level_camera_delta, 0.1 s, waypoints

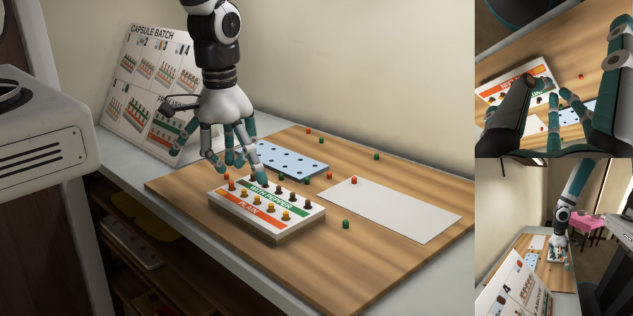R -47 372 798, 0 100 0, 66 0 75, 19, tips 0 -17 146, 109 -35 133, 10 14 147, -10 14 147, -110 -36 132. Base. Camera 451, -3 41 91, 100 8 0

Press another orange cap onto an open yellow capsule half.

R494504533500470500501i503499497m500500500r500500500l497499498 B500500500
